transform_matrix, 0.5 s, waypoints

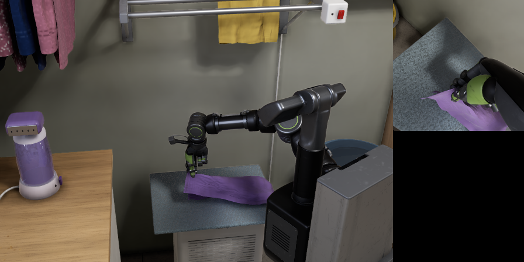R 572 -26 157, -34 20 -92, 80 -46 -39, 0, tips 16 46 112, 27 58 111, 7 56 116, -12 48 55, -26 45 51. Camera -578 814 1149, 70 -52 -50, -60 -80 -1
matrix: 0.498 0.798 -0.339 0.572 0.867 -0.458 0.196 -0.026 0.001 -0.391 -0.920 0.157; gripper: 0.000; thumb: 0.016 0.046 0.112; index: 0.027 0.058 0.111; middle: 0.007 0.056 0.116; ring: -0.012 0.048 0.055; little: -0.026 0.045 0.051

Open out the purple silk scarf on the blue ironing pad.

matrix: 0.504 0.825 -0.255 0.604 0.864 -0.480 0.154 -0.079 0.005 -0.298 -0.955 0.246; thumb: 0.024 0.084 0.087; index: 0.023 0.045 0.106; middle: 0.003 0.031 0.101; little: -0.025 0.045 0.051
